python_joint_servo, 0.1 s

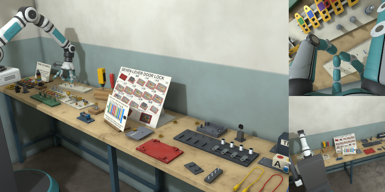R joints 4 49 89 0 57 0, 583 -31 95, -27 2 -96, 96 -7 -27, 11, tips 0 -13 131, 109 -35 133, 8 11 132, -8 11 132, -105 -34 135. Torso joints 748. Base. Camera -876 -1740 750, 77 53 -35, 55 -83 -5
arm.servo_j([0.063, 0.863, 1.557, 0.005, 0.997, 0.009])
arm.gripper.move(0.011)
arm.move_thumb(0.000, -0.013, 0.131)
arm.move_index(0.109, -0.035, 0.133)
arm.move_middle(0.008, 0.011, 0.132)
arm.move_ring(-0.008, 0.011, 0.132)
arm.move_little(-0.105, -0.034, 0.135)
torso.move(0.748)
base.move(0.000, 0.000, 0.000)

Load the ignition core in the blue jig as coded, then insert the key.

arm.servo_j([0.146, 0.815, 1.652, -0.021, 0.950, -0.048])
arm.gripper.move(0.010)
arm.move_thumb(0.000, -0.014, 0.131)
